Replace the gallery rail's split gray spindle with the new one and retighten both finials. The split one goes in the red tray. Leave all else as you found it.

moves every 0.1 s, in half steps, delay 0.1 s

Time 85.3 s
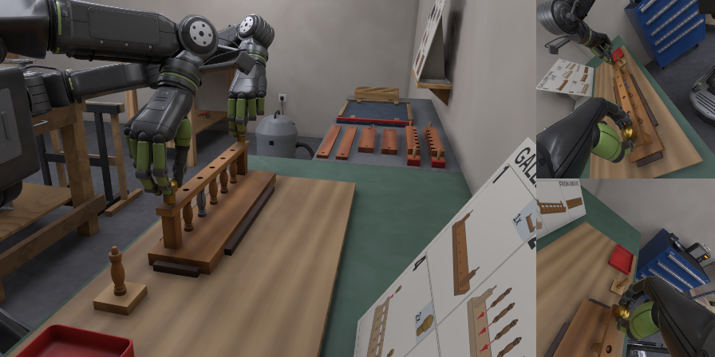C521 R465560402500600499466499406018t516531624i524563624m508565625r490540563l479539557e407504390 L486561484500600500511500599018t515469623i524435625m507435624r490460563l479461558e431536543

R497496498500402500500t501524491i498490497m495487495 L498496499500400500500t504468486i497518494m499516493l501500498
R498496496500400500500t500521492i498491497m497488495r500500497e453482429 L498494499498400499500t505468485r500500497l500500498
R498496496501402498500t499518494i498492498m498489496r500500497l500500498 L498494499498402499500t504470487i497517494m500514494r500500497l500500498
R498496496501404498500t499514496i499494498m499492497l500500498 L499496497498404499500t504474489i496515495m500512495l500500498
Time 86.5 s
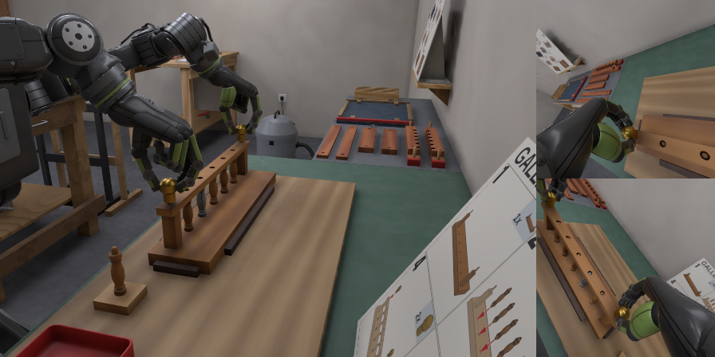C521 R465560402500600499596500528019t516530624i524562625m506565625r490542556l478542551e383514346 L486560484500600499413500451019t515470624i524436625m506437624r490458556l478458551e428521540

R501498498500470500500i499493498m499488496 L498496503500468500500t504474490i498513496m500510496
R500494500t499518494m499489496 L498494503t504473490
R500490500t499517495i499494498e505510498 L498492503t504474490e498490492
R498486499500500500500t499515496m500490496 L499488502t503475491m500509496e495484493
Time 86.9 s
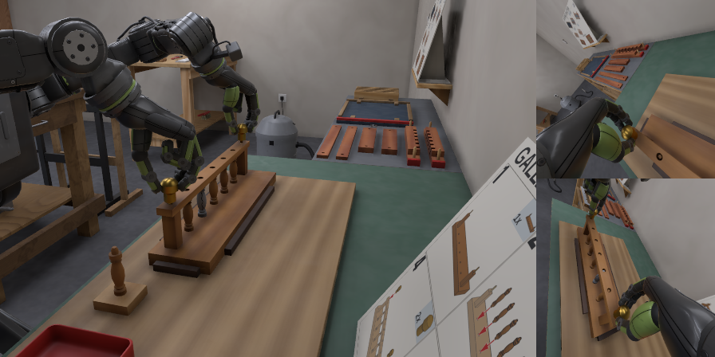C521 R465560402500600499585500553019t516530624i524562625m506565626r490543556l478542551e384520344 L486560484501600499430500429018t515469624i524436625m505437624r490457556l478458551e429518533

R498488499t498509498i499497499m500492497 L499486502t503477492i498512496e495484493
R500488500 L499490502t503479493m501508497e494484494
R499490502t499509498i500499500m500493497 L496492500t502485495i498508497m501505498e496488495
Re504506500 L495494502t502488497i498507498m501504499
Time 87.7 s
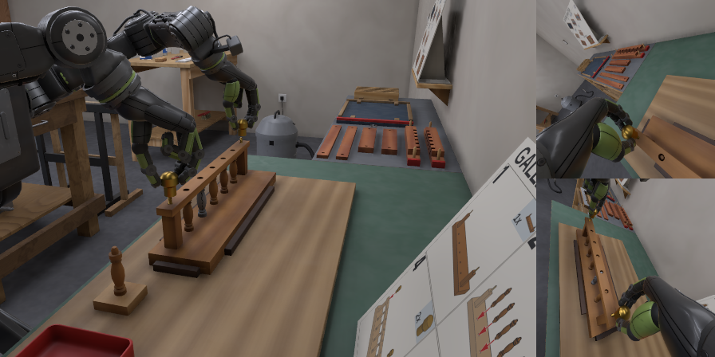C521 R465557401500600500585500553020t514529624i524562625m506565626r490543556l478542551e385521344 L486557484500600500430500429019t516470624i524435625m506436625r490457556l478458551e427513532

Lt501485495m500506497
Lt502483494i498510496m500507497
L497498501t502481494i498511496m500508497
R498496503 Lt502480493i498512496
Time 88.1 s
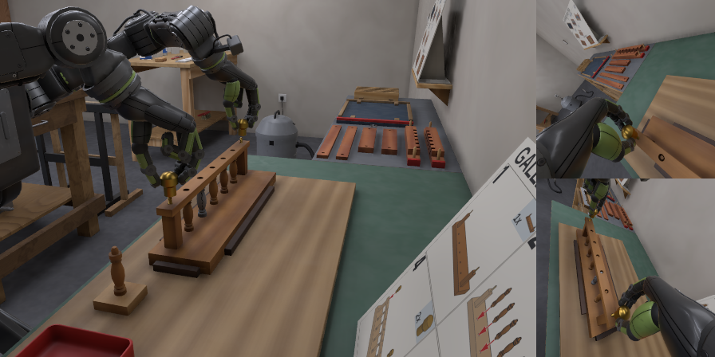C521 R465557401500600500585500553020t515528624i524562625m506565625r490543556l478542551e385521344 L486557484500600500430500429019t516469624i524435625m506436624r490457556l478458551e427513532

Rt500510498 Lt502476491i498514496m500510496
R498496503 Lt503475490m500511495
hold
Lt503477491i497514495m500511496
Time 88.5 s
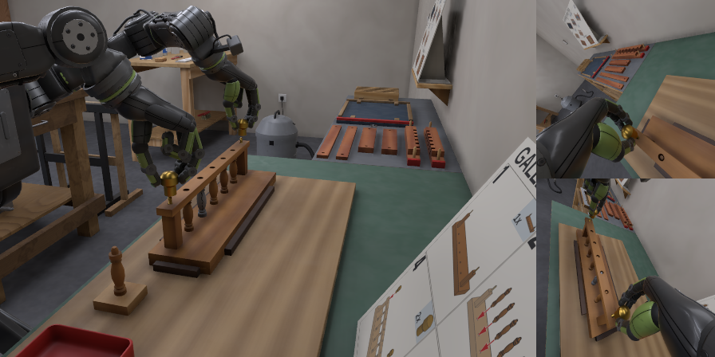C521 R465557402500600500585500552020t515529625i524562625m506565625r490543556l478542551e385521344 L486557484500600500430500429018t515469624i524435625m506436624r490457556l478458551e427513532

R499494502t500507498m500494498 L497496501t502478492m500510496
R501482503i499499500r500500501l500500501 L500482500500502500500
R505470503500502500500t500506498m500495498 L506468497500506500500t502480493i498513496m500509496
R527476501500508500500t500508498m499494498 L519474490500514500500t502481493i498512496
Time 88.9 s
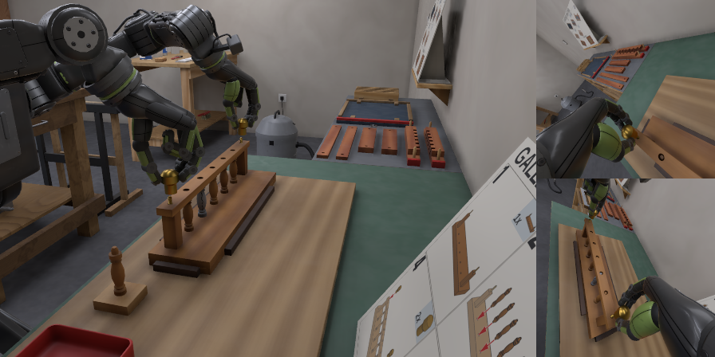C521 R466556402500600500585500552020t515528624i524563625m507565626r490543556l478542551e385521344 L486556484500600500429500429018t515469624i524435625m506436624r490457556l478458551e427513532

R555490501500514500500t500509497i500498499m499493497 L533490482501524498500m500508497
R577508502500518500500t501512497i500497499m499492497 L543502476501532498500t502482494
R590516503500520500500t501513497i500496499m500491497r500500499 L549506475500536500500t502480493
R591528501500522500500t501516496i499494499m500489496 L547508474500538500500t503479492i498513496m500509496
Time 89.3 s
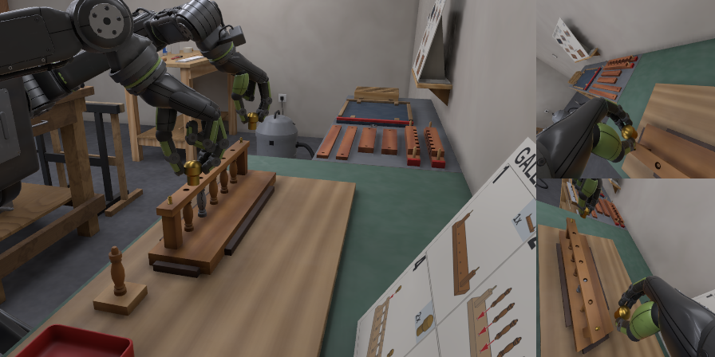C521 R476554402500600500590500544020t515529624i524562625m506565625r490543557l478542551e393519351 L493553480500600500418500442018t515469624i524435625m506436624r490457556l478458551e428513528

R587540501499524497500t501518495i499493498 L544510475501538498500
R578554501499524497500t501516495i499495498m500490496 L542514475499538497500e511518485
R569562500499524497500t500512497i499497499m500492497l500500499 L542518475499536497500e511520485
R563570499499524497500t500509497i499498499m500493497 L540524479500536500500e511526485
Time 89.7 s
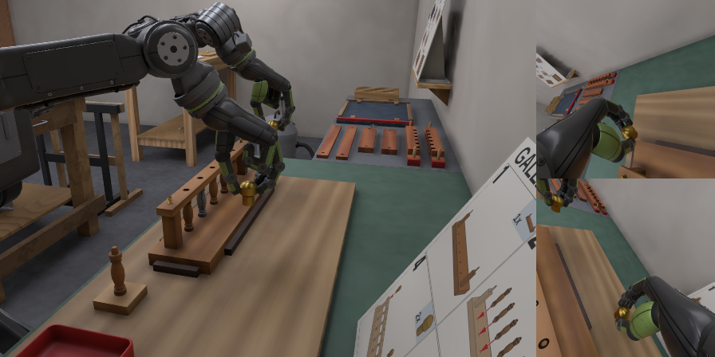C521 R496563402499600500596501528019t515529624i524562625m506565626r490543556l478542551e405523363 L504556474500600500405500468018t515469623i525435625m506436624r490457556l478458551e431517525

R557574500499522497500 L538530478500538500500
R538570498500514500500t500508498i500498499 L535534479498538499500
R517556498500508500500t500510498m500492497 L531536481499536497500
R503536499499504497500t501516496i499495499m499490496l501500501 L529540482499536497500
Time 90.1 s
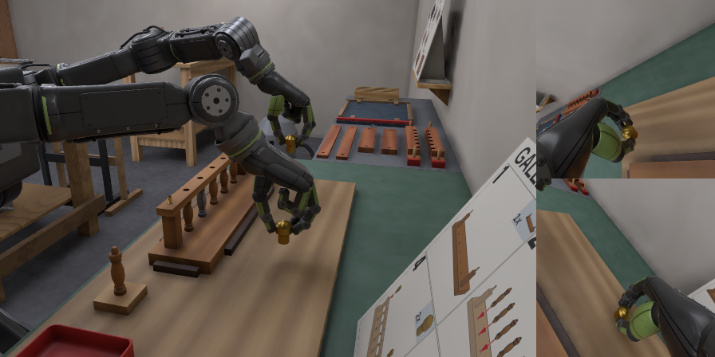C521 R508579402499600500599501514020t515529624i524562625m506565625r490543556l478542551e412531372 L513563469499600500400499496018t516469623i525435625m506436624r490457556l478458551e433524521

R497520501t501520494i499494498m499488495 L528542479498536499500
R498508499t501519494l501500500 L529544482500536500500
Rt500516495i499495498m500489495 L528546484501534498500
Rt500515496i499496499m500489496 L521550487501526498500
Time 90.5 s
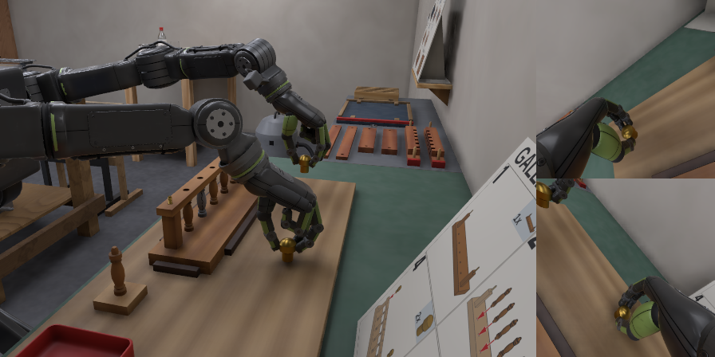C521 R509585402500600500599500512019t515530624i524562625m506565625r490543556l478542551e413534372 L520573464499600500403499523018t516469623i525435625m506436624r490457556l478458551e436532517

L511550493500516500500
L504538498498508499500
Rt500514496m500490496 L497522501
Rt500513496i499496499m500491496 L496510502
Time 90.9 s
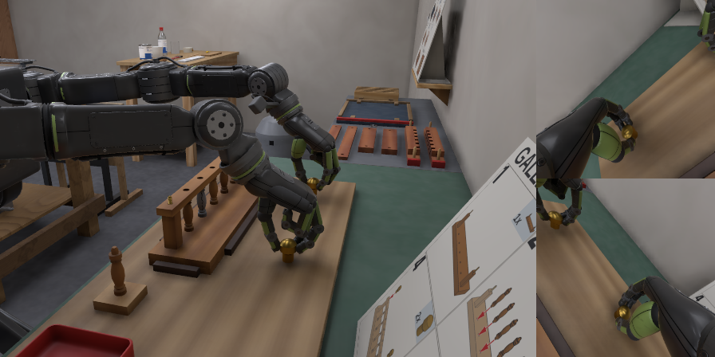C521 R509585402500600500599500512019t515529624i524562625m506565625r490543556l478542551e413534372 L524584462500600500407500537018t516469623i525435625m506436624r490457556l478458551e437540512

Rt500511497i499497500m500491497
Rm500492497
Rt500510497
Rt499509498i500498499
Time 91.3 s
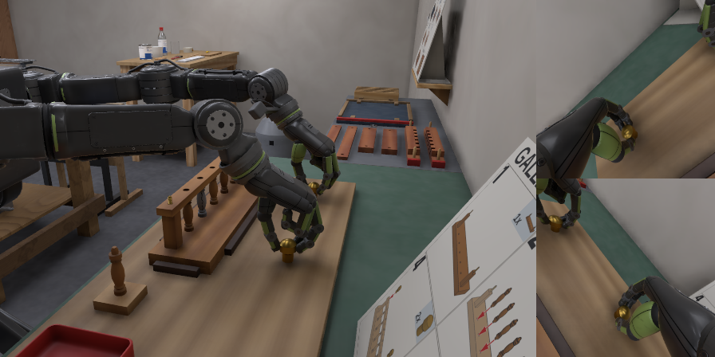C521 R509585402500600500599500512019t515529624i523562626m506565626r490543556l478542551e413534372 L524586462500600500407500537018t516469623i525435625m506436624r490457556l478458551e437541513

Rt499507498i500499499m500493497
Rt499506499m500494498r500500501l500500501
Rt499507498
Rt500510497i500498499m499493497 L495496502
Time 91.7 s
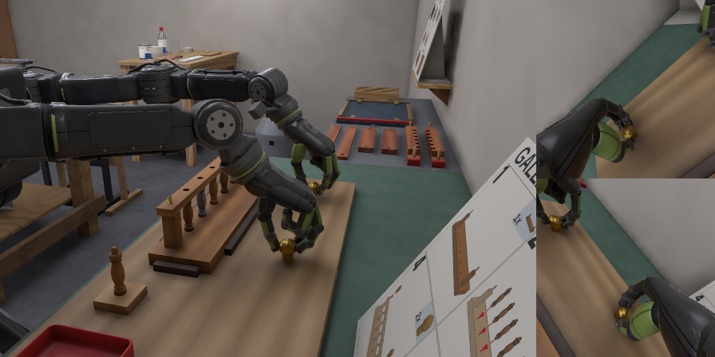C521 R509585402500600500599500512020t515528624i524562625m507565625r490543556l478542551e413534372 L524585462500600500407500537018t516469623i525435625m506436624r490457556l478458551e437541513

Rt500512497m499492497
Rt501514496i499496499m499491496r500500499
Rt501518495i499494499m500489495
Rt501519494m500488495
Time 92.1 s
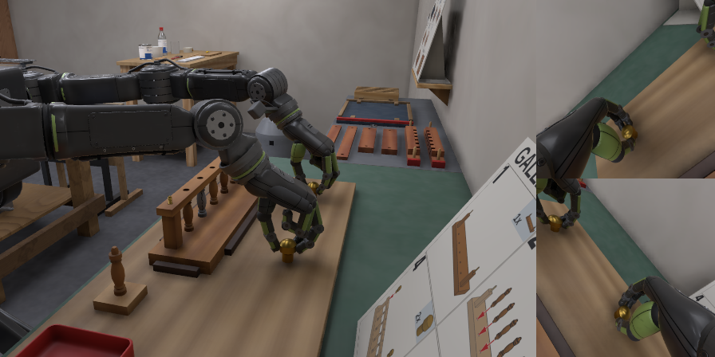C521 R509585402500600500599500512020t515529624i524562625m506565625r490543557l478542552e413534372 L524585462500600500407500537018t516469623i525435625m506436624r490457556l478458551e437541513

Rr500501499l500500499
Rt500510497i499497499m499493497 Lt502488497i498508498m500505498
Rt500501500i499500500m499499500r500500501l500500501 Lt500499500i500501500m500501500
Rt500498500i500502500m500502500r500499501l500500501 Lt500502500i500498500m500498500
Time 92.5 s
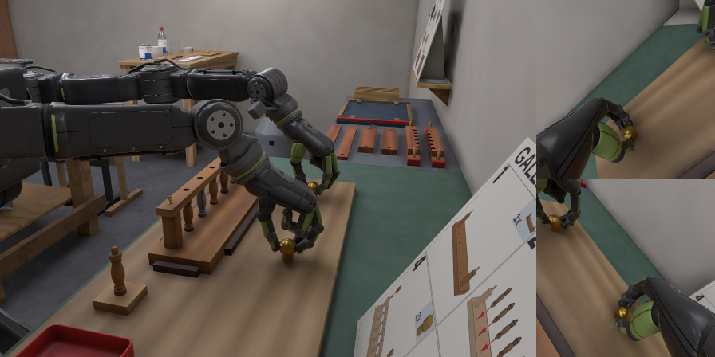C521 R509585402500600500599500512019t515529624i524562625m507564625r490543556l478542551e413534372 L524585462500600500407500537018t516469623i525435625m506436624r490457556l478458551e437541513

Rt500496500i500504500m500504500 Lt500503500i500496500m500496500
Rt500495500i500507500m500505500r500499501l500500501 Lt500503500i500496500m500496500
Rm500504500r500498503l501499503
Rt500498500r500498507 Lt500503500i500499500r500501502l500501501
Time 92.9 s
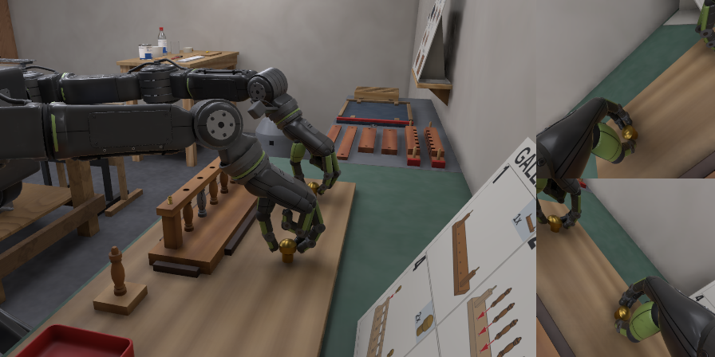C521 R509585402500600500599500512027t515525624i523566625m506568625r490542557l477542552e413534372 L524585462500600500407500537025t515472624i525431625m506432624r490457556l478458551e437541513

Rl501498505 Lt500503500i499499500m500499500r500501504l501502503
R496490502t500498500i500503500m500502500l500500503 L495490502t500505501i499498500m500497501l501503504
R496472502r500500502l500500502 L495472502r500501506l501501505
R492446502r500500502l500500502 L493446505t500503500
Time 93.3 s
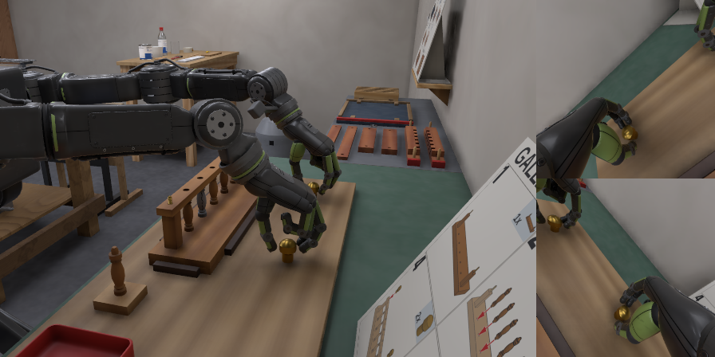C521 R509585402500600500599500512032t515523624i523570625m506571625r490540564l478540557e413533372 L524585462500600500407500537031t515476624i524430625m506430625r490458559l478460554e437540513

R481424501500504500500 L483424509500498500500m500499500r500500503l500500502e495458504
R462416502500510500500 L467416518m500499500r500500502l500500502e494450531
R439422502500516500500 L446424529500496500500r500500502e488456565
R423436502500520500500l501499501 L432438542500494500500l500500502e481462586
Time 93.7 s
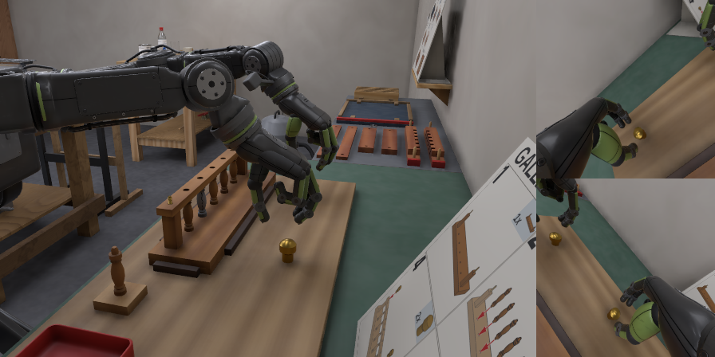C521 R505570402500600500600500509036t515521624i523572625m506572625r490540566l478540559e410525370 L520570464500600500407500536035t515479624i524428625m506428625r490459563l478461557e436532517

R413448503500522500500 L423448546499494502500e476468587
R407460502499524502500 L420460547499494502500r500501501l501500501e470474584
R403474500501524503500 L418474548499494502500
R403486500501522503500 L417486549501494503500
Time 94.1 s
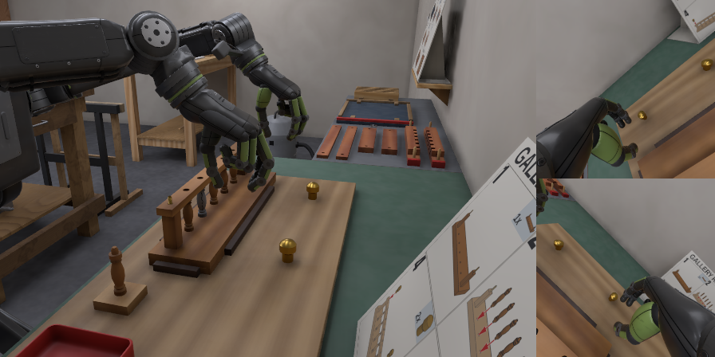C521 R487558402501600500600499492036t515521624i523572625m506572625r490540566l479539560e398514360 L505559473501600500405501531036t515479624i524428625m506428625r490459565l478461559e430524538

R406492499499520502500e454474472 L419492546501494503500
R422498499499516502500e463480479 L433498538
R452508500501510503500e479490488 L457508524499498502500
R477512501501506503500e494500494 L480512511
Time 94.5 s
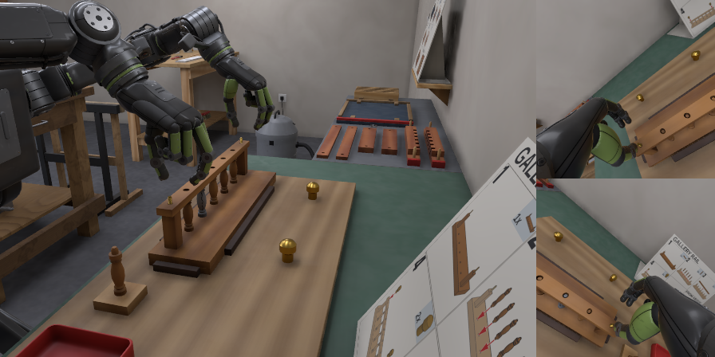C521 R468556402501600500597499477036t515521624i523572625m506572625r490540566l479539560e388508353 L488557483501600500404501528036t515479624i524428625m506428625r490460566l479461559e422523553

R491508500 L494508503
L497500501502500501500
hold
hold
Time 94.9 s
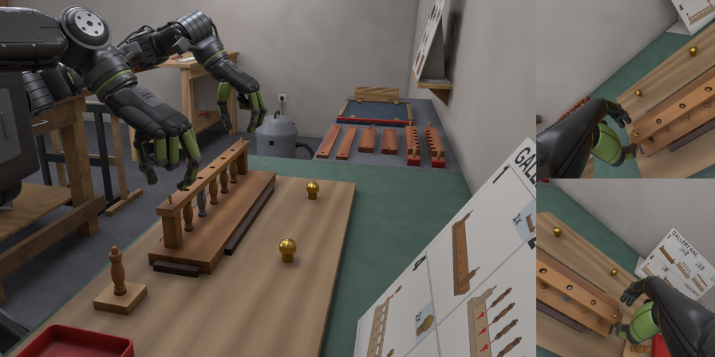C521 R465558402500600500597500474036t515521624i523572625m506572625r490540566l479539560e387508353 L486559485500600500404500527036t515479624i524428625m506428625r490460566l479461559e421524556

hold
hold
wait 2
R498498499 L500500500
L501500498
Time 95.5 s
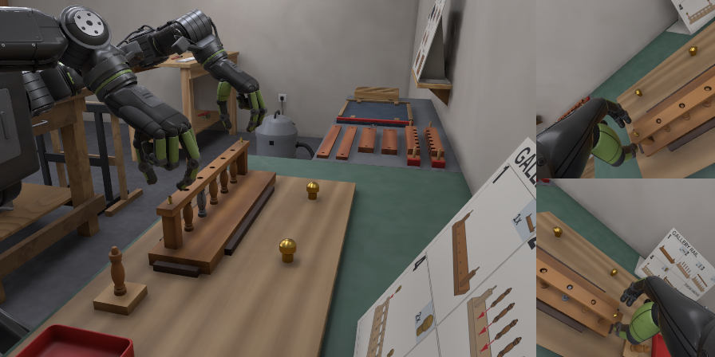C521 R465558402500600500597500474036t515521624i523572625m506572625r490540566l479539560e387508353 L485558485500600500404500527036t515479624i524428625m506428625r490460566l479461559e421524556

R498500499
hold
R498498499
R498498499 L497498501
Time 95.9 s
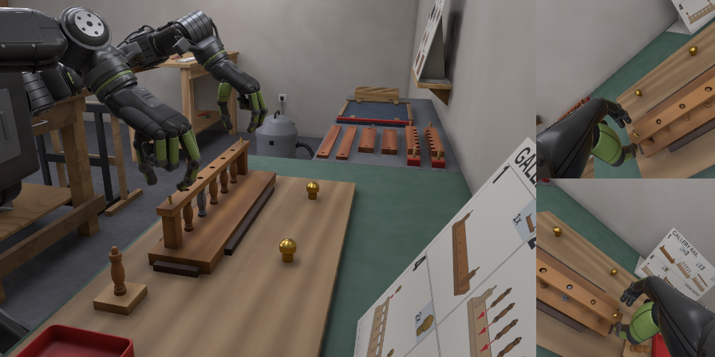C521 R465559402500600500597500474036t515521624i523572625m506572625r490540566l479539560e387509353 L486559485500600500404500527036t515479624i524428625m506428625r490460566l479461559e421524555

R498508499 L497508498
R498522499 L496520495500498500500
R498530499 L498526495
R498528499 L499526497
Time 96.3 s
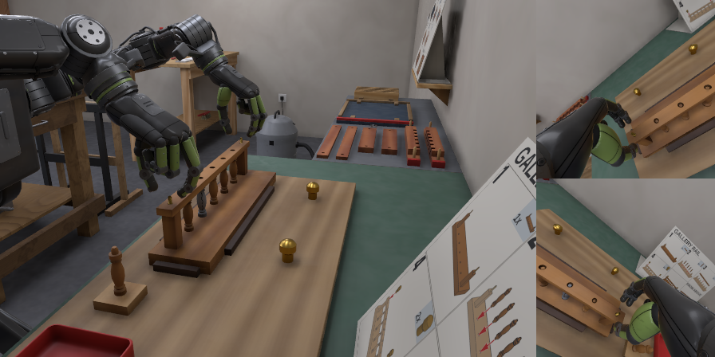C521 R465562402500600500597500474036t515521624i523572625m506572625r490540566l479539560e387510352 L485562484500600500403500526036t515479624i524428625m506428625r490460566l479461559e422525556

R497524501 L498524499
R497522501 L497520501
R497512501 L496512500
hold
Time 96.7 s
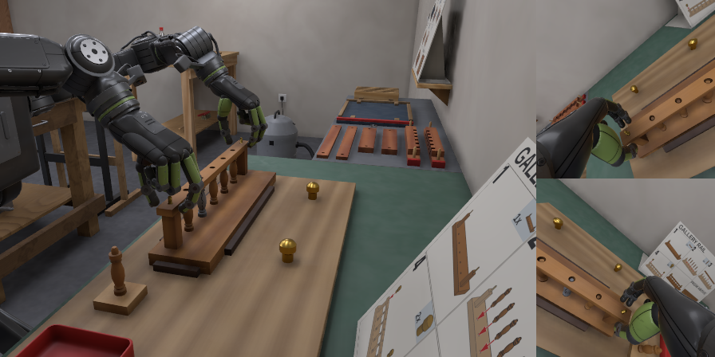C521 R465568402500600500597500474036t515521624i523572625m506572625r490540566l479539560e389512351 L486567484500600500403500526036t515479624i524428625m506428625r490460566l479461559e422527556

hold
Rt500505500i500495500m500495500 L500498500t500496500i500505500m500505500
hold
Ri500495500m500495500 Lt500496500i500505500m500505500
Rt500504500i500495500m500494500 Lt500497500i500506500m500505500
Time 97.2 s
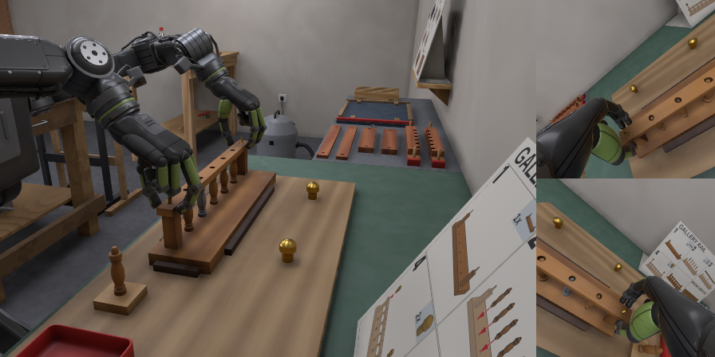C521 R465568402500600500597500474028t515525624i523568625m506568626r490540566l479539560e389512351 L486568484500600500403500526028t515476624i524432626m506432625r490460566l479461559e422527556

Rt500504500i500495500m500495500 Lt500497500i500506500m500505500
Rt500504500i500495500m500494500 Lt500497501i499501500m500503500
Rt501504499i500498499m500498499 Lt500496500m500500499
Rt501513496i499495498m500494497r500501498l500500498 Lt500494498i499506498m500504498
Rt502521493i499491497m500490495r500500497 Lt501486496i499511497m500509497r500500497l500500498
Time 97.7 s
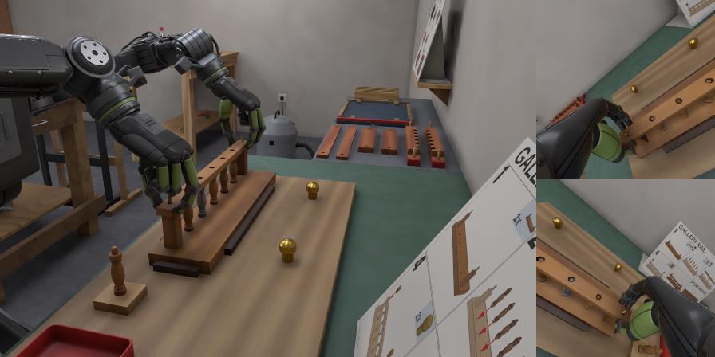C521 R465568402500600500597500474023t515527625i524565626m506565626r490540566l479539560e389512351 L486567484500600500403500526024t515473625i524434626m506434626r490460566l479461559e422527556

Rt502522493i499489497m499489495l501500497 Lt502479493i498515496m499513495
Rt502522493i499488497m499488495r500500497l501501497 Lr500500497l501500497
Rr500500497 Lt502479493i498514496m499512495r500500497
Rl500500498 Ll501499498
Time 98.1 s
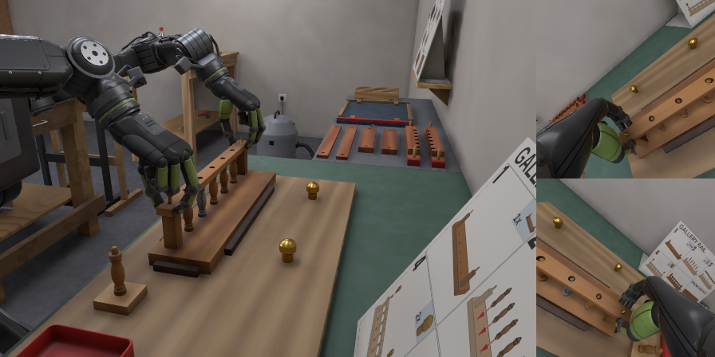C521 R465568402500600500597500474021t515529624i524564625m506564625r490540562l479540556e389512351 L486568484500600500403500526021t515472624i523436626m506436625r490460563l479461557e422527556

R497498501r500500497l500500498 Lr500500497l500500498
Lr500500497l500500498
R497496501r500501497l500501498 L496496500
R497484501 L496484500r500499497l500499498
R497468501 L497466501
